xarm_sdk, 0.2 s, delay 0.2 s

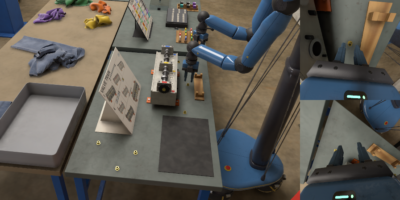R 450 -214 128, 0 0 -100, -82 58 0, 44. L 457 34 44, -1 0 -100, -100 -8 1, 28. Base. Camera 291 1520 1057, 21 -75 -63, -96 -29 4
right.set_servo_cartesian([449.8, -214.5, 127.9, 179.8, 0.1, -125.2])
right.set_gripper_position(402)
left.set_servo_cartesian([456.9, 33.7, 43.6, 179.7, 0.1, -85.3])
left.set_gripper_position(257)
base.move(0.0, 0.0, 0.0)

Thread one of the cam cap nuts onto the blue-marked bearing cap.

right.set_servo_cartesian([449.7, -214.4, 127.9, 179.8, 0.1, -125.2])
left.set_servo_cartesian([456.3, 34.0, 23.6, 179.7, 0.1, -85.5])
